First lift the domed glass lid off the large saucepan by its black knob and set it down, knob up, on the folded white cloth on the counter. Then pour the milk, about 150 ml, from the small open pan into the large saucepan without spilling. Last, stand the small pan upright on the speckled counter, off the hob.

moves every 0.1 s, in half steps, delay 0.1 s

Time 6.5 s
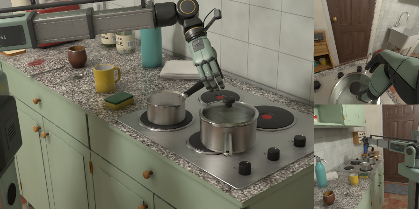C524 R544644607543590494486500401056t515514625i521584626m504585625r488585622e499602638

R532558505i500496500m500495500r500495500
R528550503
R520542502t500504500m500499500
R513526501t500509499i500496500m500498500
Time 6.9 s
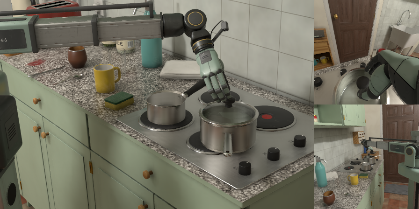C524 R550654608543590494486500401051t515515625i521580626m504580625r488580622e504611638

R506514501t500499500i500499500m500499500
hold
R499500502
Rt500502500i500497500m500498500r500498500
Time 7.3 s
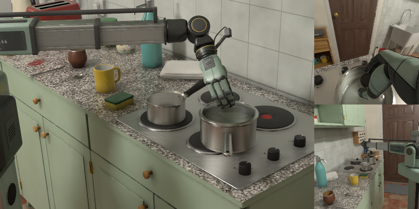C524 R551657607543590494486500401049t515515625i521579626m504579625r488580622e505612638

Rt500505500i500495500m500495500r500495500
Ri500494500m500495500r500495500
Rt500504500i500494500m500495500r500495500
Rt500504500i500494500m500499500r500495500
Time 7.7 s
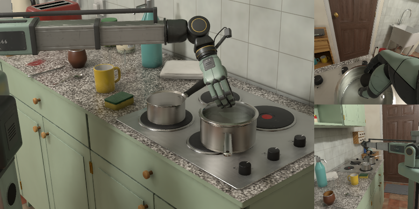C524 R551657607543590494486500401040t515519625i521574626m504575626r488575622e505613638

Rt500505500i500494500r500495500
Rt500505500i500499500r500495500
Rt500506499i500495499m500497500r500494500
Rt501517496i500488497m500494499
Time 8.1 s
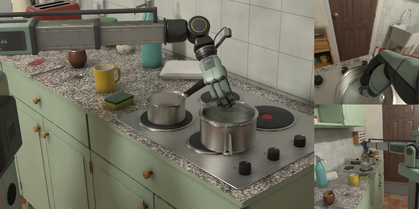C524 R551657607543590494486500401035t515523625i521571626m504574626r488568622e505613638

Rt503527491i499481494m500491497
Rt502522493i499485496m500493498
Rt502520494
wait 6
R498488503
R498478503
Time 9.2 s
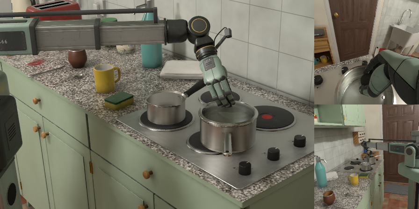C524 R551657607543590494486500401032t515524624i521569626m504572625r488565622e505613638

R496462511500498500500
R494450522500494500500
R490438545500488500500t503523493i499484496m501492498
R486432566500484500500t503526492i499483495m501491497
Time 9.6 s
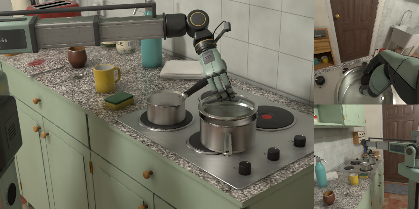C524 R551650611543590495489500401032t515525624i521570626m504573626r488565622e503606640

R482442589500478500500t504529490i499481494
R479454606500474500500m500490497
R477474621501470498500
R476484627501468498500
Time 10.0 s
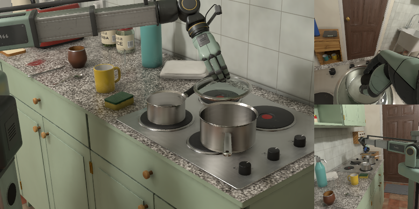C524 R548642628543590502504500400031t515525624i521570626m504573626r488565622e496599652

R477492630500466500500
R477496630500466500500
R477496630500466500500
R477496630500466500500
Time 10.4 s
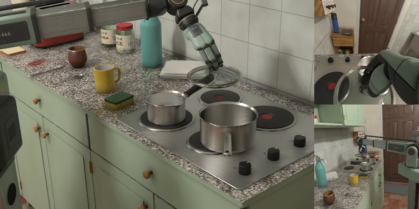C524 R544641651542590510524500403031t515525624i521570626m503573626r488565622e488599667

R477496630500466500500
R477496630502466501500
R477496630502466501500
R478496628503466499500
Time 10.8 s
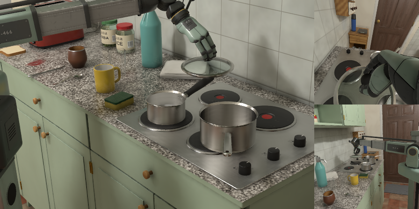C524 R540641674539590519544500410031t515525624i521570626m503573626r488565622e482599680

R478496628501466498500
R478496628500468500500
R477496630500468500500
R478496631500468500500t503527490m501490496
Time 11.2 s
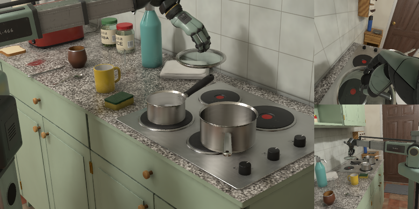C524 R537641697535590526560500420031t515525624i521570626m503573626r488565622e477599694

R478496631502466501500
R479496629500466500500
R478496628502466501500
R478498628501466498500
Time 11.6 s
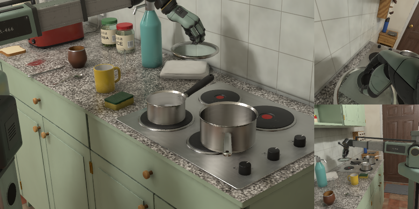C524 R533641720529590532575500434031t515525624i521570626m504573625r488565622e473599707

R478506624503468499500
R480516621500470500500
R481532612500472500500
R483544608500474500500
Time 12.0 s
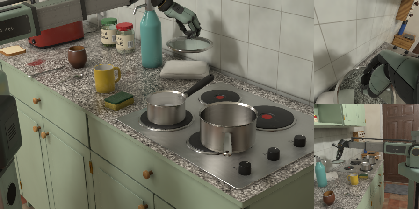C524 R529644742522590537586500450031t515525624i521569626m504573625r488565622e472601720

R482558601500476500500
R484562598502478501500
R486560587502480501500
R488554576500484500500
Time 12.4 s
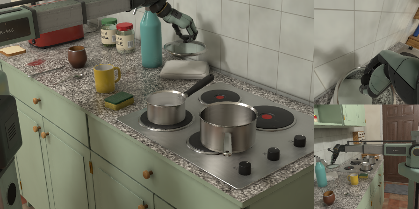C524 R527654757517590540592500461031t515525624i521569626m504573625r488565622e471608729

R490540557500488500500
R491526539500492500500
R496510519
hold
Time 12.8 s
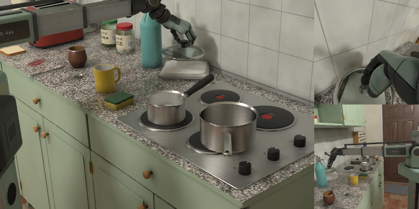C524 R525661767514590541594500467031t515525624i521569626m504573625r488565622e471616736

Rt502527491
hold
hold
hold
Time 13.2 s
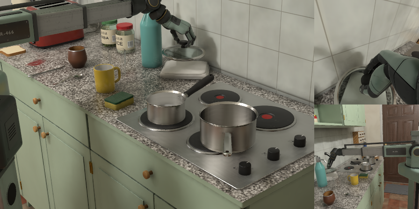C524 R525661768514590541595500467031t514525624i521569625m504573625r488565622e471616737

hold
R498498499
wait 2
R500502500
R501510498
R501524498
R501534498
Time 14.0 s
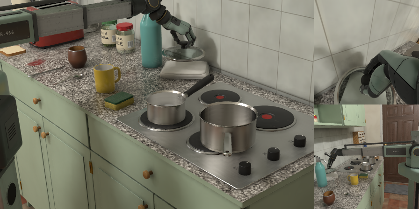C524 R525663767514590541595500467031t514525624i521569625m504573625r488565622e471618737

R500540500
R500540500
R500536500
R500526500
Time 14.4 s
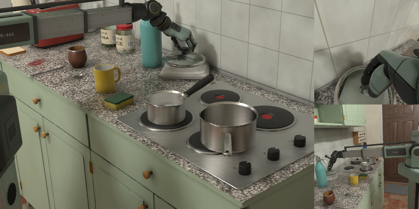C524 R526670767514590541595500467031t514525624i521569625m504573625r488565622e472625737

R500514500
R500508500t503521494i500485496m501492498
Rt501507498i500495499m500497499
R499502502t501500500i500501500m500501500
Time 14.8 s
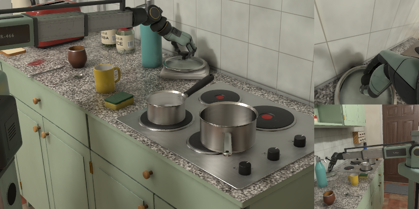C524 R526673767514590541595500467032t514525624i521569625m504573625r488565622e472627737

Rt500500499r500501500
Rt500501500i499501500m500501500r500502500
Rt500501500i500501500m500501500r500503500
Rt500498500i500503500m500503500r500505500
R500500500t500492500i500507500m500506500r500508500
Rt501489500i500509500m500508500r500515500
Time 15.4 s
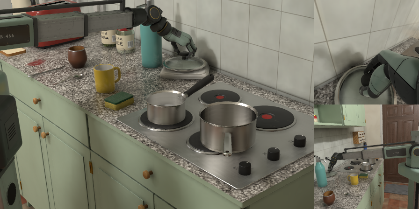C524 R526674767514590541595500467038t514522624i521573626m504576625r488569621e472627737

Rt501493501i500506500m500505500r500511500
Rm500501500
Rm500499500r500501500
Rm500498500
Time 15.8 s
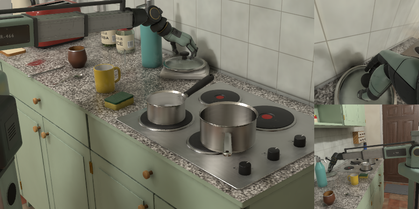C524 R526674767514590541595500467053t515513625i521581626m504581625r488581621e472627737

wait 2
R498492499t500498500i500502500m500502500r500502500
R496484495t500495500i500505500m500506500r500505500
R494468490t500494500i500506500m500507500r500506500
R494454483
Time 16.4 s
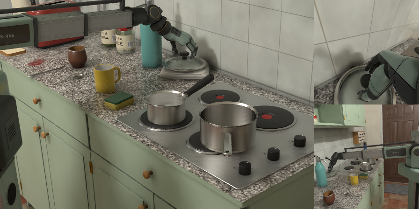C524 R525672767514590541595500467059t515510625i521584626m504584625r488585621e472626736

R492444470499502497500
R492444454498506496500
R493452433496512495500
R497462415494520494500
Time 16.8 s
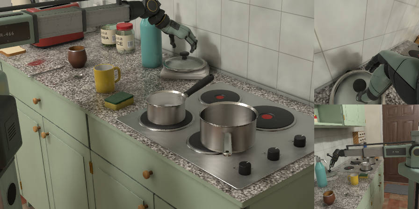C524 R524663760516590540594499466065t515507625i521587626m504588625r488588621e470619732

R501472396492524493500
R504480384491528492500
R505484378489530491500
R502486378490530489500
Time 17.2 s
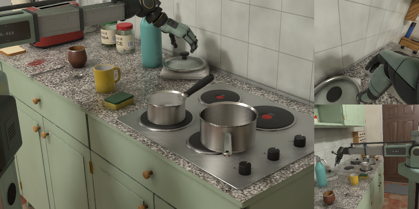C524 R525658739527591532587492450065t515507625i521587626m504588625r488588621e466615719

R503490376490530489500
R502494378492530490500
R505502378491532492500
R504508379491532492500
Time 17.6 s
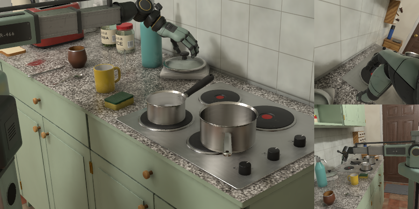C524 R526657717537591522575485436065t515507625i521587626m504588625r488588621e463616708

R504516379489530491500
R504520379490530489500
R504524379490530489500
R505524382489530491500
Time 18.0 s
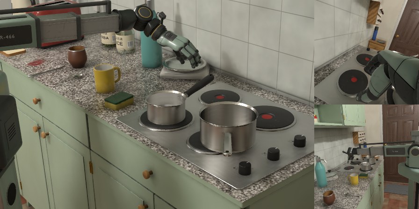C524 R527660695545589509561477424066t515507625i521587626m504588625r488588621e463621697

R504522391491528492500
R505518405492524493500
R502514429494518494500
R502508453495512497500
